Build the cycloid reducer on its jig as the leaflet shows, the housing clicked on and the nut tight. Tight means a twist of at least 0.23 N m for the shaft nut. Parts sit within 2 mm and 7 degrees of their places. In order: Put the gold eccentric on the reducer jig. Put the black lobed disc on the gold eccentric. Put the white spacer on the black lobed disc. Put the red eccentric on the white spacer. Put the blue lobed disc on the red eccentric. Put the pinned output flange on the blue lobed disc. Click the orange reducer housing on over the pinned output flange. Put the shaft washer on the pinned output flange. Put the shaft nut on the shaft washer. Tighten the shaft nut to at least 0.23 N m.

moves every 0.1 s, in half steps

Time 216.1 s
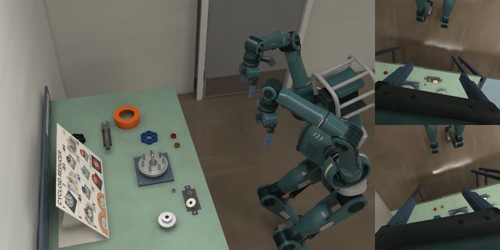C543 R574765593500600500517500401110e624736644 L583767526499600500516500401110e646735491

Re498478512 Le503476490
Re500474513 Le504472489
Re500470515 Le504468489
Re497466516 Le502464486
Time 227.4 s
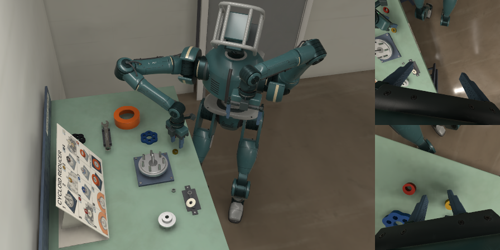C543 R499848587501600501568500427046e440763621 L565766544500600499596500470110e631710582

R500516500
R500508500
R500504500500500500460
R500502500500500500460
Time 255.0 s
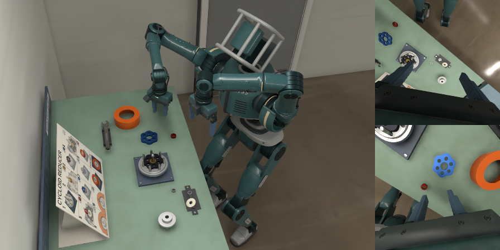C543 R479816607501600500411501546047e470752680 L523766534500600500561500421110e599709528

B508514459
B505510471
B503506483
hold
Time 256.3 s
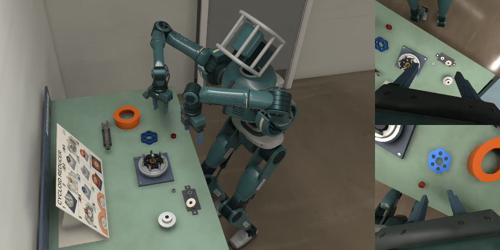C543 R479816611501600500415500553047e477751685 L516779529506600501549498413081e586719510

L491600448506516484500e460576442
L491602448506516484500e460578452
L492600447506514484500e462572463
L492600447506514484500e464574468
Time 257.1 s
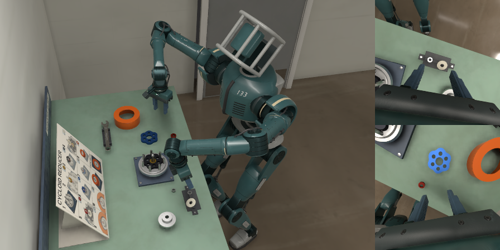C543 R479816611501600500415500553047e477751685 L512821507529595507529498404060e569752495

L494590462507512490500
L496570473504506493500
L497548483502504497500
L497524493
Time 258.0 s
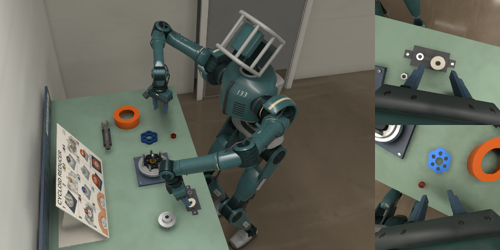C543 R479816611501600500415500553047e477751685 L511838501535593508523500403060e564764495

L511518502
L515526503
L515528503
L513528502499498497500e507522493
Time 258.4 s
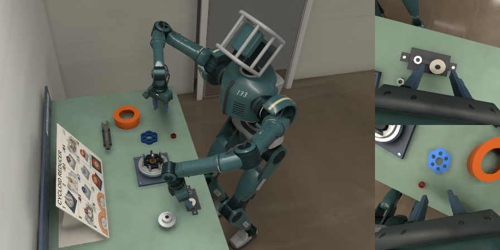C543 R479816611501600500415500553047e477751685 L514842501536593508522499403060e565765494

L509524501e504526493
L506518502
L504510501
L504506501
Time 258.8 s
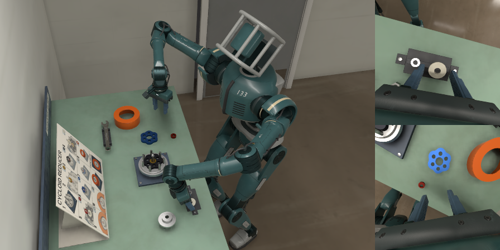C543 R479816611501600500415500553047e477751685 L516846501537593508523499403060e566769493

L502504501
hold
hold
L500500500500500500460
L500500500500500500460
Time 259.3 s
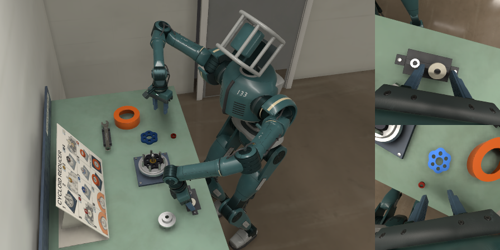C543 R479816611501600500415500553047e477751685 L516847501537593508523499403055e566769493

L500500500500500500460
L500500500500500500460
L500500500500500500490
L500500500500500500490
L499490502500500500490
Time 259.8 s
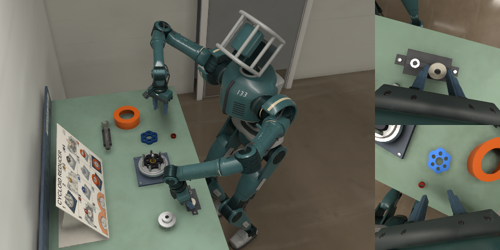C543 R479816611501600500415500553047e477751685 L516847501537593508523499403040e566769493

L496472502
L483456510498496503500
L463446523494490508500
L442444540491486511500
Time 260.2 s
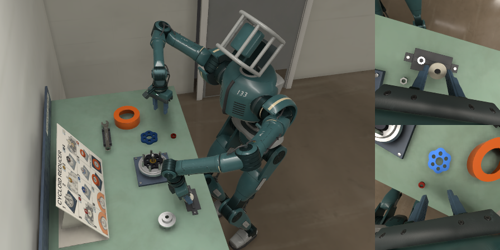C543 R479816611501600500415500553047e477751685 L512839504534594507527498404040e565765494

L425450554489482512500
L417458562490478515500e452474543
L418460565491476518500
L423460571491476518500
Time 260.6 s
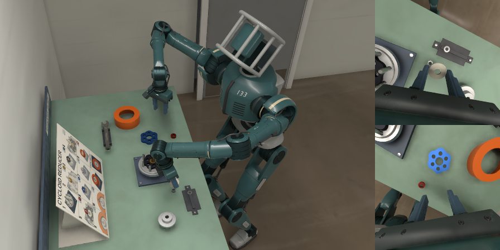C543 R479816611501600500415500553047e477751685 L496829516523597505541495409040e556760502

L430460576491476518500
L434460581491476518500
L439460584492476519500
L445464586493476517500
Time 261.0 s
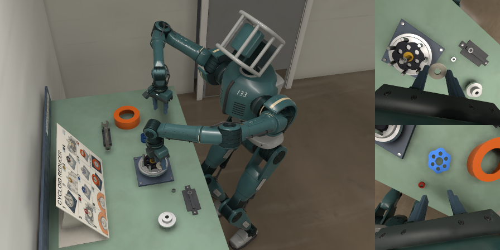C543 R479816611501600500415500553047e477751685 L482820534510599501557495418040e548756512

L453474581494478516500e473476551
L461488568496482514500
L475506544498488511500
L487514523
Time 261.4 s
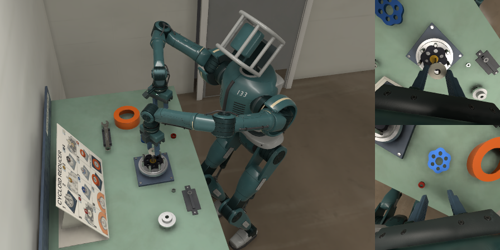C543 R479816611501600500415500553047e477752685 L474818548501600499568499427040e543753521

hold
hold
hold
L500502500
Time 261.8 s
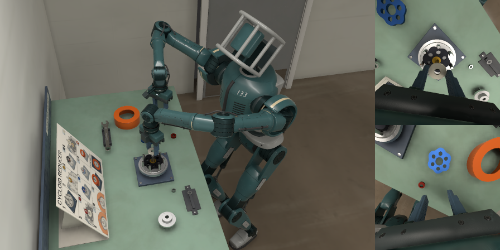C543 R479816611501600500415500553047e477752685 L474819549500600499568499427040e543753521

L498506499502500501500
L498510499
L500512500
L500512500
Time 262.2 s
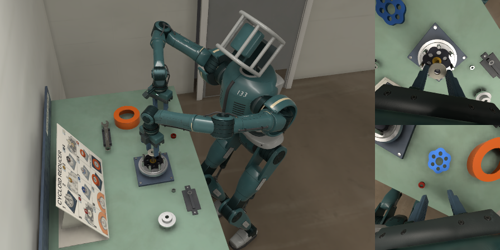C543 R479816611501600500415500553047e477752685 L473821549500600500568500427040e543754521

L500512500
L500512500
L500512500
L500510500
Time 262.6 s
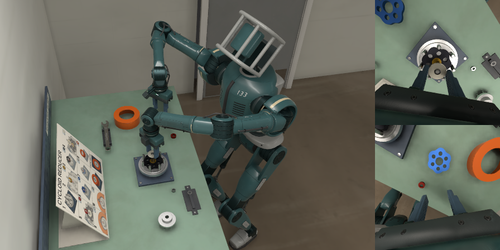C543 R479816611501600500415500553047e477752685 L473823549500600500568500427040e542755521

L500510500
L502512501
L500512500
L500512500
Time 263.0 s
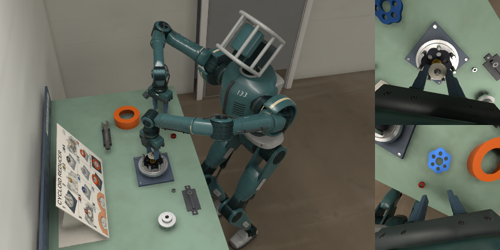C543 R479816611501600500415500553047e477752685 L473826549500600500568500427040e542757521

L500512500
L500512500
L500512500
L500512500
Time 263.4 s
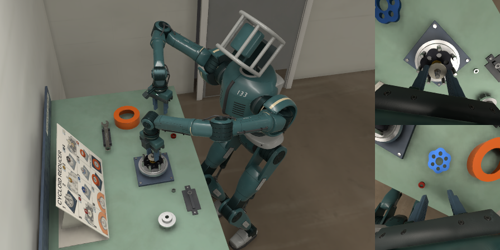C543 R479816611501600500415500553047e477752685 L473828549500600500568500427040e542758520

L500512500
L500512500
L500512500
L500512500
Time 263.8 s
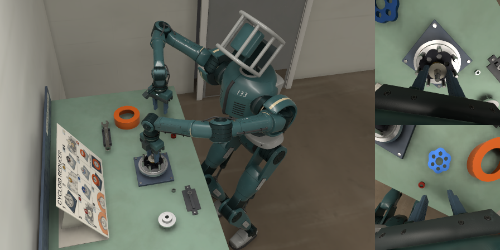C543 R479816611501600500415500553047e477752685 L473831549500600500568500427040e542759520

L500512500
L500512500
L500512500
L500510500
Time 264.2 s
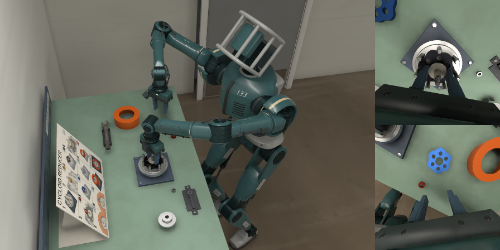C543 R479816611501600500415500553047e477752685 L473833549500600500568500427040e541761520

L500510500
L499512502
L499510502
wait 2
L500500500
hold
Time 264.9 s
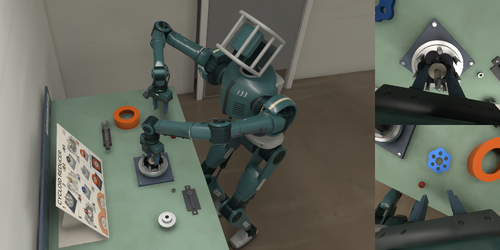C543 R479816611501600500415500553047e477752685 L473835549500600500568500427040e541761521

hold
hold
L500500500500500500510
hold
hold
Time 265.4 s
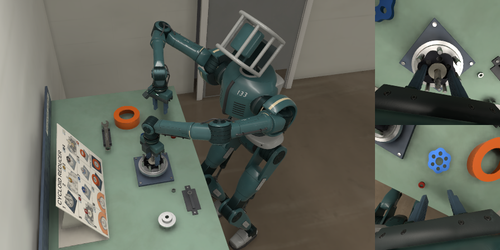C543 R479816611501600500415501553047e477752685 L473835549500600500568500427050e541761520

hold
R503502499 L500498500
R512514493 L500482500
R525530488 L500462500
R542550480 L501438496500498500500
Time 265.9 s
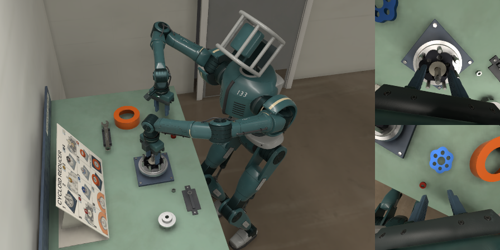C543 R481819610501600500415500553047e476752683 L473831549500600500568500427050e541760520

R553566475 L506426487500496500512
R557574473 L521442458500490500500
R551572474e479510438 L537474426500484500500
R537558481499500502500 L545502405501480498500
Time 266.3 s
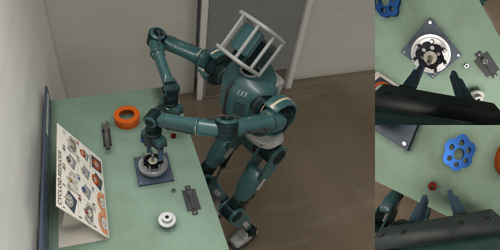C543 R492834604500600500415500553047e471754672 L477820541499600500573500432062e548753514

R521542490 L545518400501478498500
R509522497 L542524398500476500500e551504445
L536524396500476500500e547504455
L531522393500478500500
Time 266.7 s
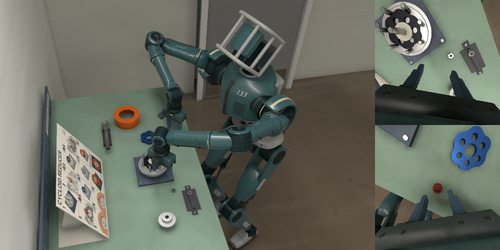C543 R495839603500600500415500553047e470755667 L486824519499600500584501445062e558754502

L525524391500478500500
L520524391500478500500
L518524391500478500500
L514522396498478499500
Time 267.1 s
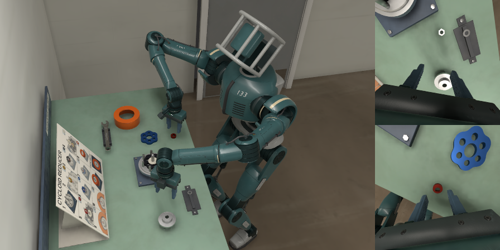C543 R495839603500600500415500553047e470755667 L490829496499600501591501459062e565759496

L510520406498480499500
L505516428500484500500
L502510451500490500500
L502506475
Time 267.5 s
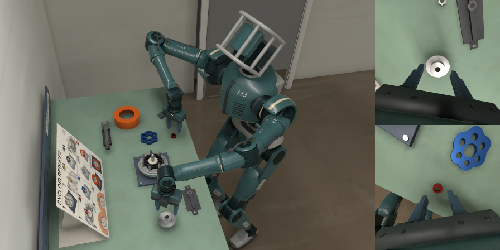C543 R495839603500600500415500553047e470755668 L491832480500600501596501471062e564764495

hold
L500500500
hold
hold
hold
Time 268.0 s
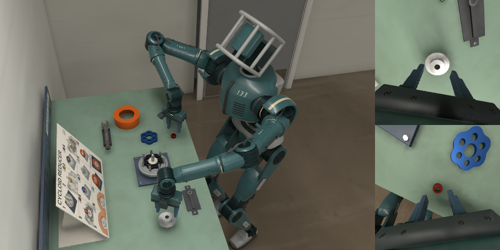C543 R495839603500600500415500553047e470755668 L492832479500600500596500471062e564764495

R498512499
R498524499
R497532498501500498500
R497532498
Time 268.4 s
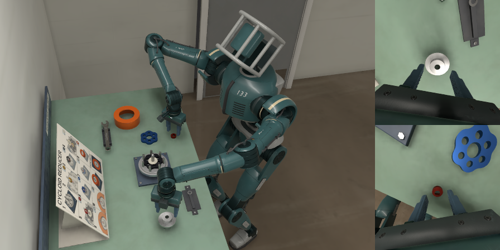C543 R495844603500600501415500553047e469758666 L492832479500600500596500471062e564764495

R498532499
R500528500
R500520500
R500512500
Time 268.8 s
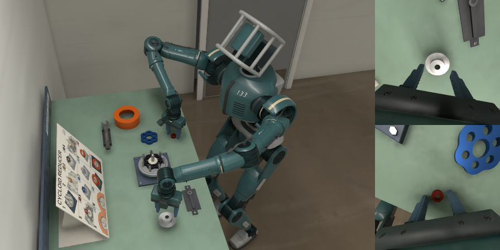C543 R495850603500600501415500553047e468761664 L492832479500600500596500471062e564764495

R500506500
R500504500500500500460
R500502500500500500460
R500500500500500500460
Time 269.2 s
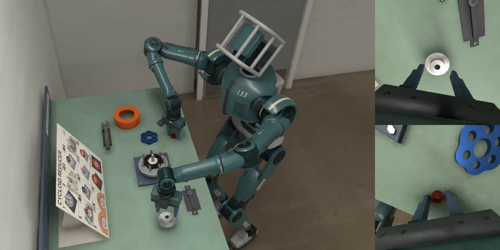C543 R495850603500600501415500553033e468762664 L492832479500600500596500471062e564764495

R500498500500500500463
hold
hold
R500498500
R499480497
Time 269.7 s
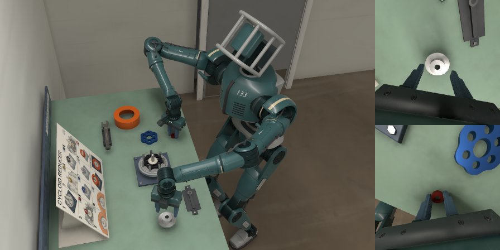C543 R495850603500600501415500553027e468761664 L492832479500600500596500471062e564764495

R499460490500496500500e505472503
R496444466500482500500e506464480
R491438438500466500500e505466457
R486438409500450500500e504472433
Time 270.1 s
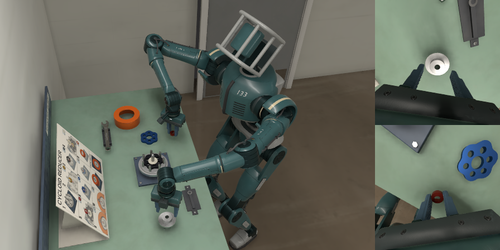C543 R494839596500600500409500542027e469755660 L492832479500600500596500471062e564764495

R482442391500440500500e505480417
R474444384500434500500e509488412
R464446384498434499500e510496417
R453446391498432499500e512502424
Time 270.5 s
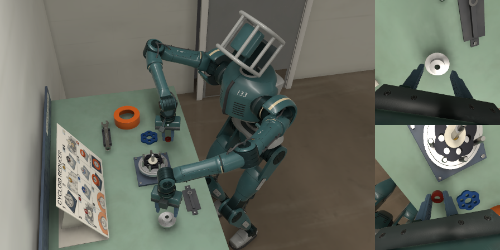C543 R488827572501600501400501497027e471752642 L492832479500600500596500471062e564764495

R444448397497434501500e516504426
R441456405499438502500
R443468416499446502500
R457490442499460502500
